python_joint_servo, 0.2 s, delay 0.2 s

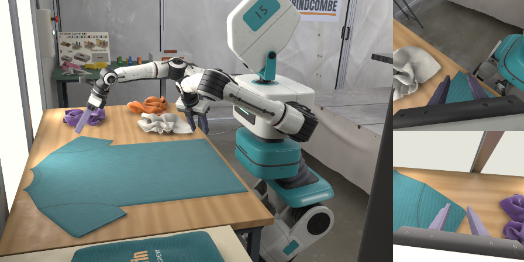R joints 107 28 -119 46 -77 57 23, 753 -337 57, 52 -7 -85, -11 -99 1, 52. L joints 115 -9 -103 88 -38 54 -55, 252 -217 56, -35 -38 -85, -72 70 -1, 52. Torso joints 192. Base. Camera 688 1273 606, -26 -91 -34, -96 26 3
right.servo_j([1.867, 0.484, -2.081, 0.799, -1.350, 0.991, 0.408])
right.gripper.move(0.052)
left.servo_j([2.012, -0.151, -1.793, 1.534, -0.664, 0.949, -0.962])
left.gripper.move(0.052)
torso.move(0.192)
base.move(0.000, 0.000, 0.000)

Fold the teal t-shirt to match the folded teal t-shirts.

right.servo_j([1.860, 0.483, -2.085, 0.797, -1.354, 0.979, 0.445])
right.gripper.move(0.049)
left.servo_j([1.989, -0.167, -1.790, 1.500, -0.655, 0.972, -0.978])
